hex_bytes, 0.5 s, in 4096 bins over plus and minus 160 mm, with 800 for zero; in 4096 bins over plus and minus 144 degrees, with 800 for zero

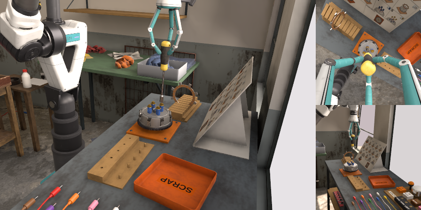R 35 172 879, -2 100 -2, -31 -3 -95, 26, tips 0 -20 199, 15 10 197, -17 11 199. Base. Camera 482, 2 40 92, 100 -4 0

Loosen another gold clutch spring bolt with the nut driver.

7F37F987A80081075CEFC800800800800800800800800800800800800
